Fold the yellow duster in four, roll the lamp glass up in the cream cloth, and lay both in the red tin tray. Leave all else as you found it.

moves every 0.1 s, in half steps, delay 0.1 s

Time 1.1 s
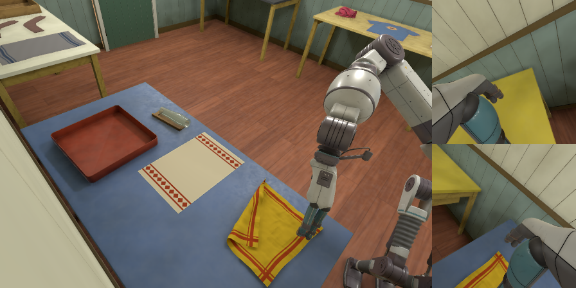C545 R582662346499600500459499409119t521486652i530630654m506630655e653590463 L681658222501600500541500591119t522514652i530370654m506370654e801626216

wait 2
B499498499
B498496499
B497494499
B496492498
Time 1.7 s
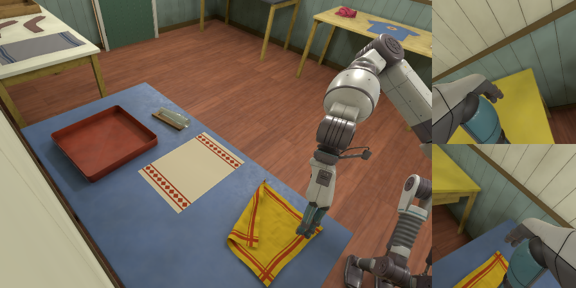C545 R581662347499600500459499409119t521486652i530630654m506630655e653590464 L680658223501600500541500591119t522514652i530370654m506370654e800626216

B495490497
B494488497
B493486496
B492485496
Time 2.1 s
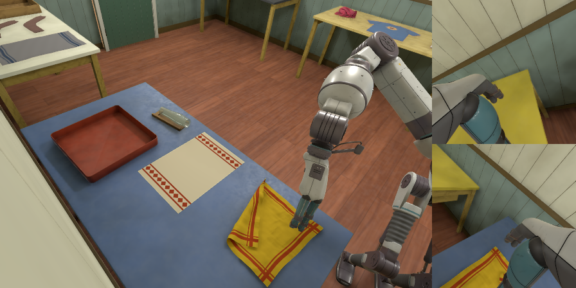C545 R578662353499600500458499409119t521486652i530630654m506630655e651590469 L676658228501600500542500591119t522514652i530370654m506370654e796626220

B491483495
B490481495
B490479494
B489478494
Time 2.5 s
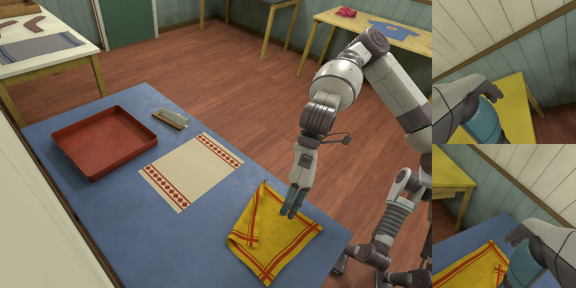C545 R573662361499600500457499410119t521486652i530630654m506630655e647590477 L669658235501600500543500590119t522514652i530370654m506370654e789626226

B488476493
B487475493
B486473493
B485472493
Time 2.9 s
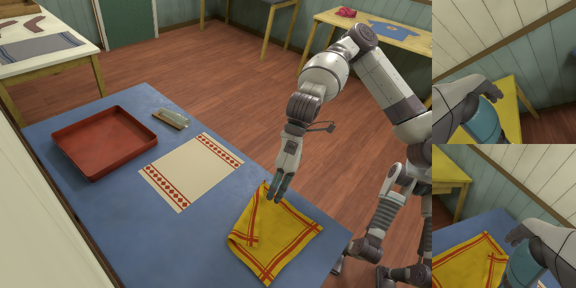C545 R564662376499600500455499411119t521486652i530630654m506630655e642590488 L658658247501600500545500589119t522514652i530370654m506370654e779626235

B485470492
B484469491
B483468491
B483467491
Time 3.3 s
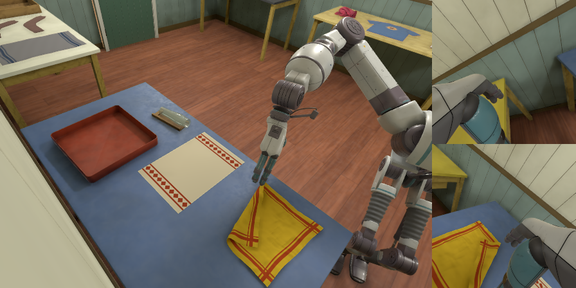C545 R555662393499600500453499412119t521486652i530630654m506630655e635590503 L645658262501600500547500588119t522514652i530370654m506370654e766626246

B482465491
B482464490
B481464490
B481463490
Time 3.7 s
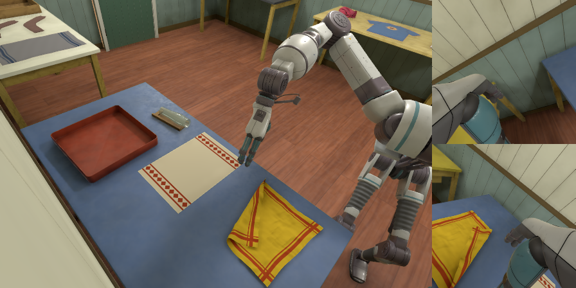C545 R545662413499600500450499413119t521486652i530630654m506630655e628590520 L631658279501600500550500587119t522514652i530370654m506370654e752626260

B480462490
B480462489
B480461489
B480460489
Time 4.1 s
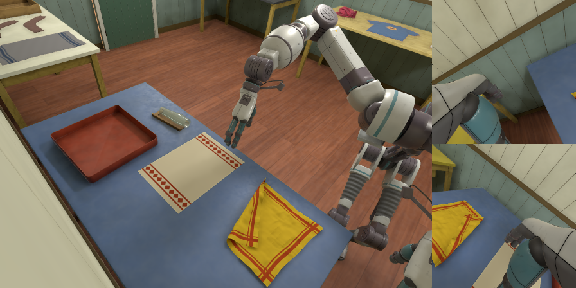C545 R535662435499600500448499415119t521486652i530630654m506630655e622590540 L617658299501600500552500585119t522514652i530370654m506370654e737626275

B479460489
B479460489
B479460489
B479460489
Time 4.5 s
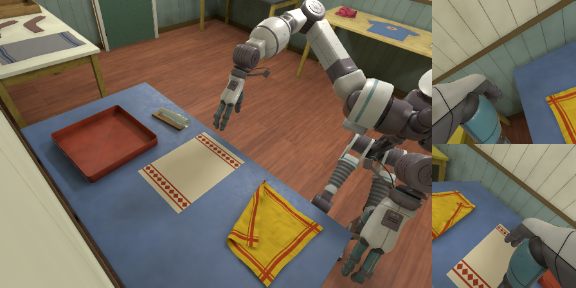C545 R524662459499600500445499417119t521486652i530630654m506630655e615590560 L602658320501600500555500583119t522514652i530370654m506370654e721626292

B479460489
B479460489
B479460489
B480460489
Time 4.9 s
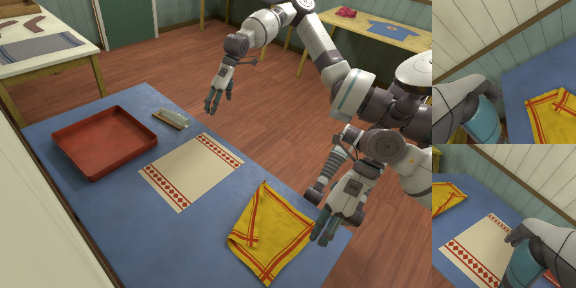C545 R516662480499600500442499418119t521486652i530630654m506630655e609590581 L590658339501600500558500582119t522514652i530370654m506370654e706626309

B480460489
B480461489
B480462489
B480462490
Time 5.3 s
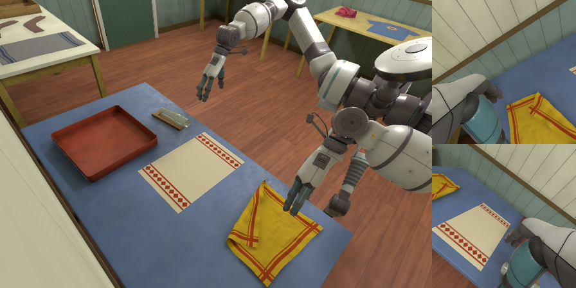C545 R506662507499600500439499421119t521486652i530630654m506630655e604590602 L574658363501600500561500580119t522514652i530370654m506370654e692626327

B481463490
B482464490
B482465490
B482466491
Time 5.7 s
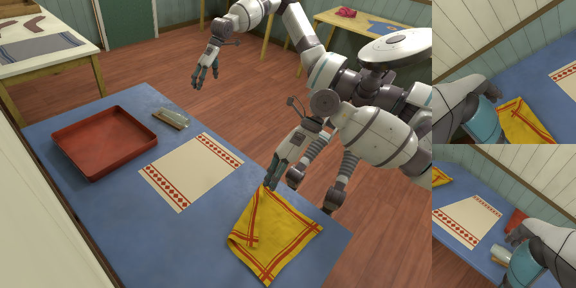C545 R499662529499600500437499422119t521486652i530630654m506630655e600590621 L563658383501600500563500578119t522514652i530370654m506370654e679626344

B483467491
B484468491
B484469492
B485471492
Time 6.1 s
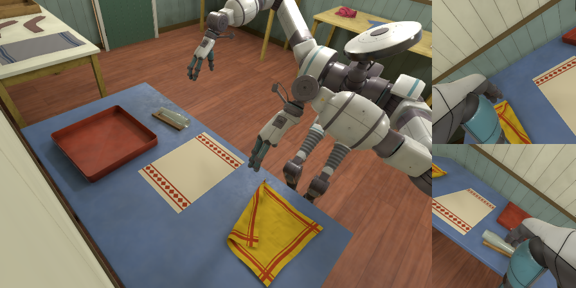C545 R494662549499600500435499424119t521486652i530630654m506630655e596590639 L553658402501600500565500576119t522514652i530370654m506370654e668626359

B485472492
B486473493
B487475493
B488477493
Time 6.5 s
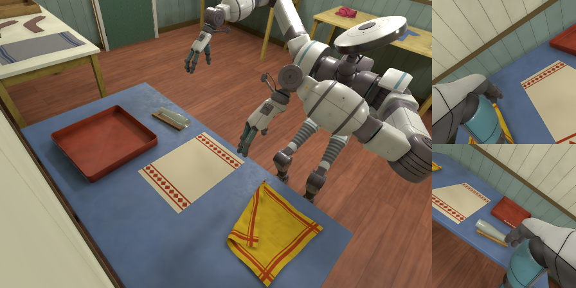C545 R489662566499600500433499426119t521486652i530630654m506630655e594590654 L546658418501600500567500574119t522514652i530370654m506370654e659626373

B489478494
B490479495
B491481495
B491484495
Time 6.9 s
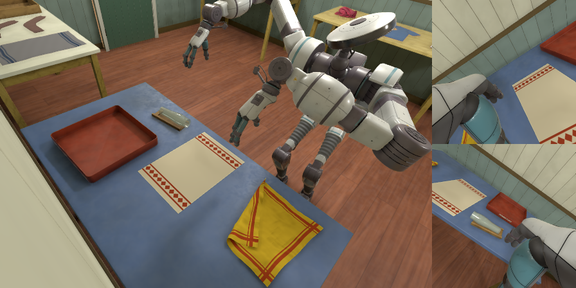C545 R486662580499600500432499427119t521486652i530630654m506630655e592590666 L540658430501600500568500573119t522514652i530370654m506370654e652626384

B492485496
B493487497
B495489497
B496491497
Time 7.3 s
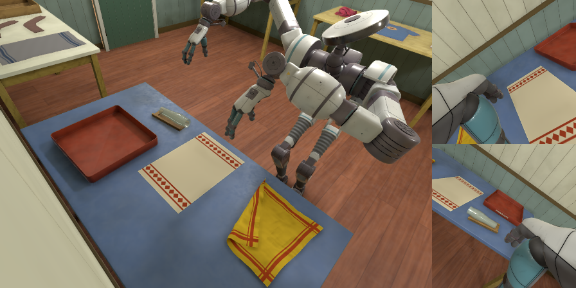C545 R484662589499600500431499428119t521486652i530630654m506630655e591590674 L536658438501600500569500572119t522514652i530370654m506370654e647626391

B496492498
B497494499
hold
B499499499
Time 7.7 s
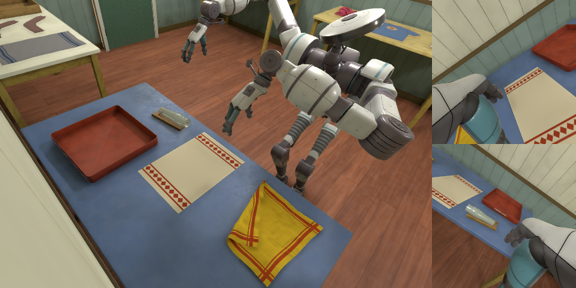C545 R483662593499600500431499428119t521486652i530630654m506630655e591590678 L534658442501600500569500572119t522514652i530370654m506370654e645626395

hold
hold
hold
hold
hold
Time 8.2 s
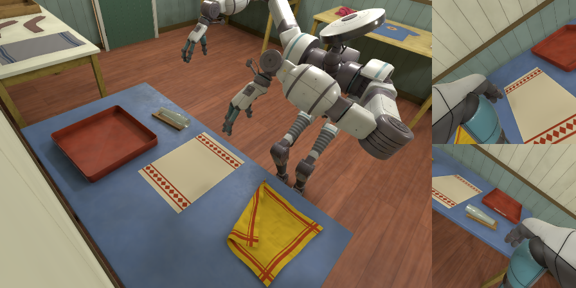C545 R483662593499600500430499428119t521486652i530630654m506630655e591590679 L534658442501600500570500572119t522514652i530370654m506370654e645626395

hold
R502504487496498501500t500502501i500498501m500497500 L507504488500502500500t500498501i500502501m500503500
R508510469490494503500t500506501i500494501m500494500 L513508471500504500500t500494501i500506501m500506500
R513520442483488505500t500509501i500491501m500491500 L525516447500508500500t500491501i500509501m500509500
R515526421475484507500t500510501i500490500m500490500 L534524428500510500500t500490501i500510500m500510500e572524467
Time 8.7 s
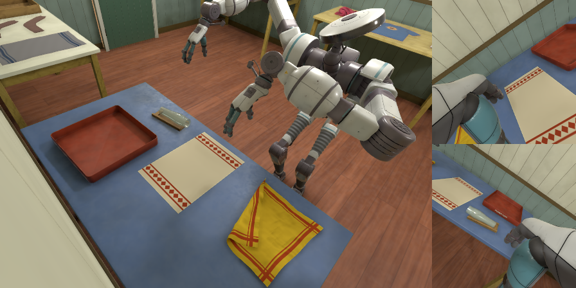C545 R484663591498600498431497427119t521488652i530628654m506629654e590592680 L535658441501600500570500571119t522512652i530372654m506371654e647628394

R517532408471482508500t500510500i500490500m500489500 L540528414500510500500t499490500i500510500m500511500e584526466
R519534405471482506500t500511500i500490500m500489500 L541528409500512500500t499490500i500510500m500511500e587528469
R521536405469480507500t500511500i500490500m500489500 L543528409501514502500t500489500i500510500m500511500e590532472
R518534403469480509500t500511500i500490500m500489500 L543528409501512502500t500489500i500510500m500511500e589530477
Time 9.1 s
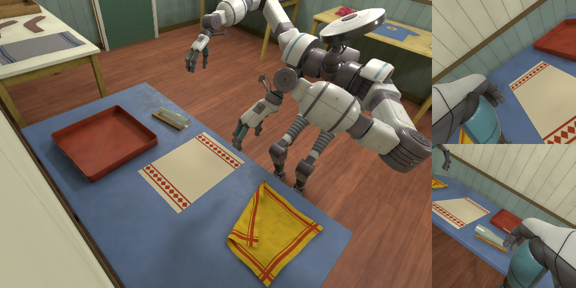C545 R488670570495597476443478421090t522502653i530613655m506614654e583606684 L544664422501600499576500565091t521498653i530387655m506386654e664633387

R518530401473480508500t500511500i500490500m500489500 L543528409500512500500t500489500i500510500m500511500e584526482
R517526399479478506500t500510500i500489500m500489500 L542528407500512500500t500490500i500511500m500511500e582524487
R514520396485474506500t500508500i500496500m500495500 L542530407500512500500t500491500i500511500m500511500
R512512395493472504500t500502500i500496500m500496500 L543530409500512500500t500491500i500505500m500505500
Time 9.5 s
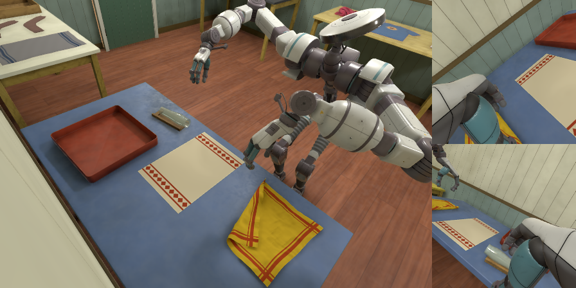C545 R491675551494591458455460420067t522514653i530602655m506602655e570623683 L552669405501600499582500558067t521486653i530398655m506398654e683639383

R511508393499472504500t500502500 L541530409500512500500t500498500i500505500m500505500
R509506393500472506500i500496500 L540528407501512502500t500498500e564518498
R509504393500472506500t499500500i500499500 L543530409501512502500t500501500i500501500m500501500e565514500
R511502393501472504500t500501500 L543528409500512500500t500495499i500504499m500501499
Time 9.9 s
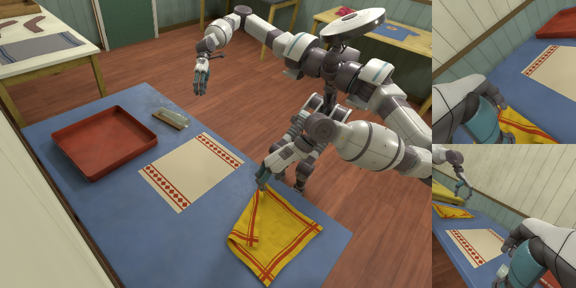C545 R495678525501589454477455414056t522519653i530596655m506596655e549633672 L562677383501600500587500549050t521479653i530408655m506408654e698645382

R511502391501472504500 L543526409500512500500t500499500i500501500m500501500
R509506392500472506500 L543530409500512500500t500498500i500501500
R511504391500472506500 L543530409500512500500t500495500i500503500m500502500e538510504
R513504392502474506500 L541530409501512502500t500499500i500499500m499500500
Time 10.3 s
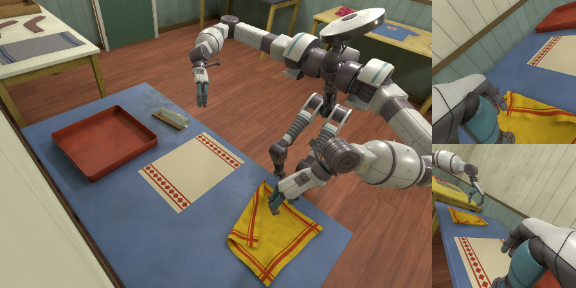C545 R497679501508589456498456410055t521520653i530596655m506596655e529643654 L572683363501600500592499540047t521476653i530409655m506409654e708648383

R519504393503484503500 L539530416499512502500
R524506395507494502500e444522404 L534536430498512501500m500499500
R531506398509502502500 L526544451500510500500
R535506396509510502500 L517550470500506500500
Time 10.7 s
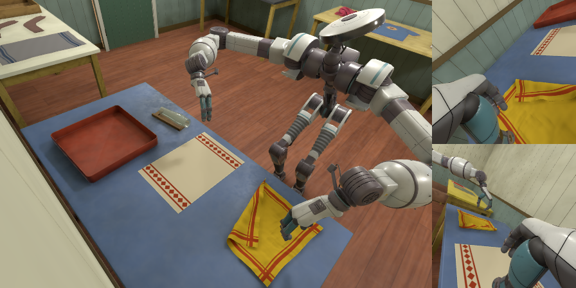C545 R502680478511591460511459410055t521520653i530596655m506596655e514652632 L580690345500600500595500531045t521475653i530409655m505409654e713651384

R538510398511514501500 L510554483498506501500
R538508398511514503500 L506552492e507512502
R538508398511514503500 L505540495500504500500
R538508398511514501500 L503522497
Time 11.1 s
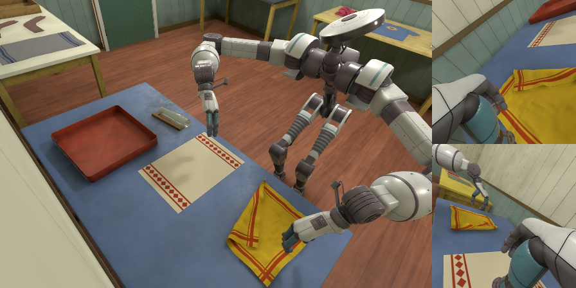C545 R509682455508594467504467406055t521520653i530596655m506596655e505653610 L583702341500600500596500526046t521475653i530409655m506409654e715656384

R538508398509512502500e479494383 L502512499
R537508396509512502500e485490382
R538508398511514503500e491490380
R536510398511514503500e499494378
